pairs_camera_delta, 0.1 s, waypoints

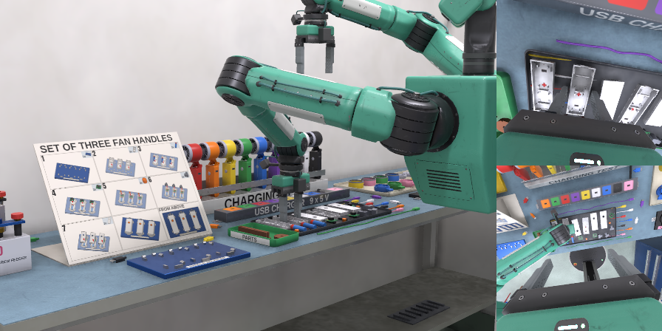R 189 -271 1929, 0 99 15, 73 -10 67, 110. L 121 145 1949, 0 99 15, 74 -10 67, 46. Base. Camera 1255, 0 -99 -15

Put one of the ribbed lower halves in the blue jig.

R: position x=-1 y=+0 z=+0 rotation rx=+0.0 ry=+0.0 rz=+0.1 | L: position x=+0 y=-1 z=+0 rotation rx=+0.1 ry=+0.0 rz=-0.2 grip=-13 | base forward=+1 left=+0 turn_left=+0.0
